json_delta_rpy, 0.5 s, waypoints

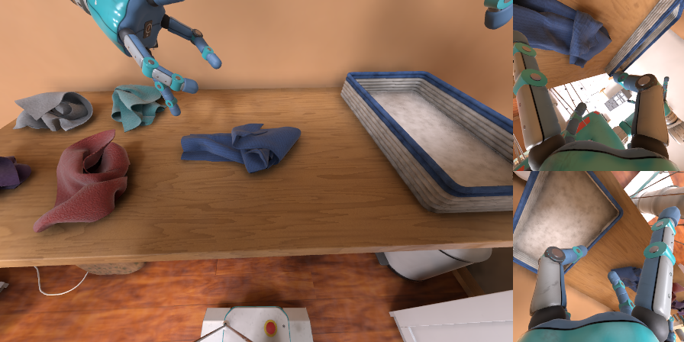R 369 -250 207, 1 0 -100, -1 100 0, 47, tips 0 -30 123, 92 0 112, 0 30 123, -96 0 109. L 420 74 138, -19 -79 -59, 96 -27 4, 59, tips 0 36 123, 98 0 107, 0 -36 123, -99 0 106. Base. Head 0 48. Camera 155 0 233, 67 0 -74, 0 -100 0

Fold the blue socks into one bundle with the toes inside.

{"right": {"position": {"x": 0.0, "y": -0.1, "z": -0.1}, "thumb": {"thumb_x": 0.0, "thumb_y": 0.2, "thumb_z": 0.0}, "index": {"index_x": 3.9, "index_y": 0.0, "index_z": -3.9}, "middle": {"middle_x": 0.0, "middle_y": 0.0, "middle_z": 0.1}, "ring": {"ring_x": 0.2, "ring_y": 0.0, "ring_z": 0.1}}, "left": {"position": {"x": -3.4, "y": 14.1, "z": -2.2}, "rotation": {"roll": 24.3, "pitch": -7.3, "yaw": -26.0}, "thumb": {"thumb_x": 0.0, "thumb_y": -0.4, "thumb_z": -0.2}, "index": {"index_x": 2.1, "index_y": 0.0, "index_z": -2.2}, "middle": {"middle_x": 0.0, "middle_y": -0.1, "middle_z": 0.6}, "ring": {"ring_x": -0.8, "ring_y": 0.0, "ring_z": -1.1}}, "base": {"forward": -0.1, "left": 0.0, "turn_left": 0.0}, "head": {"pan": 0.1, "tilt": 0.0}}
